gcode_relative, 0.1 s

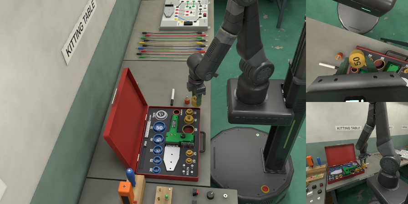R 328 73 109, 0 0 -100, -38 93 0, 49. Base. Camera 313 1118 1191, 15 -68 -72, -99 -12 -9

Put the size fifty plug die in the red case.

G91 G1 X3.7 Y13.9 Z0.1 A-0.1 B0.0 C4.1 S41.1
